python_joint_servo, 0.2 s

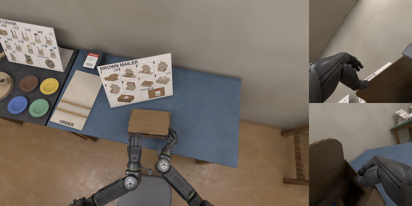R joints 2 23 -48 110 121 68 -23, 487 -113 108, 88 36 -31, 40 -91 7, 0, tips 17 34 104, 18 46 107, 4 44 106, -10 39 102, -19 44 91. L joints -6 18 -54 127 88 56 -100, 408 34 236, 94 1 -35, -35 -2 -94, 36, tips 13 -15 105, 18 -64 105, 3 -64 105, -11 -64 102, -23 -66 91. Torso joints 784. Base. Camera 262 -45 1098, 36 3 -93, 10 -100 1
right.servo_j([0.032, 0.400, -0.832, 1.918, 2.110, 1.183, -0.407])
right.gripper.move(0.000)
right.move_thumb(0.017, 0.034, 0.104)
right.move_index(0.018, 0.046, 0.107)
right.move_middle(0.004, 0.044, 0.106)
right.move_ring(-0.010, 0.039, 0.102)
right.move_little(-0.019, 0.044, 0.091)
left.servo_j([-0.108, 0.315, -0.946, 2.210, 1.530, 0.982, -1.745])
left.gripper.move(0.036)
left.move_thumb(0.013, -0.015, 0.105)
left.move_index(0.018, -0.064, 0.105)
left.move_middle(0.003, -0.064, 0.105)
left.move_ring(-0.011, -0.064, 0.102)
left.move_little(-0.023, -0.066, 0.091)
torso.move(0.784)
base.move(0.000, 0.000, 0.000)

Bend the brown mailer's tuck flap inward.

right.servo_j([0.034, 0.400, -0.833, 1.907, 2.110, 1.173, -0.398])
right.move_thumb(0.016, 0.050, 0.097)
right.move_index(0.017, 0.036, 0.103)
right.move_middle(0.004, 0.041, 0.104)
right.move_ring(-0.010, 0.038, 0.101)
right.move_little(-0.034, 0.045, 0.092)
left.servo_j([-0.100, 0.312, -0.944, 2.210, 1.541, 0.969, -1.775])
